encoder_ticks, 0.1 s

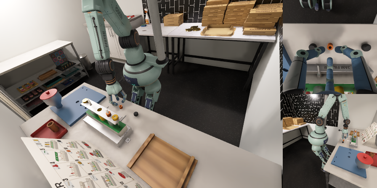R joints -23 21 132 -10 20 -31, 309 139 861, 0 0 -100, 45 89 0, 31, tips 0 -24 146, 21 12 146, -20 12 146. Torso joints 270. Base. Camera 616 687 1397, -52 -56 -65, -62 77 -17
1788,2288,3548,1935,2276,1696,31,0,-24,146,21,12,146,-20,12,146,270,0,0,2048

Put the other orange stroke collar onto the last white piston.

1787,2312,3547,1922,2254,1710,31,0,-23,146,21,12,146,-20,11,146,270,0,0,2048
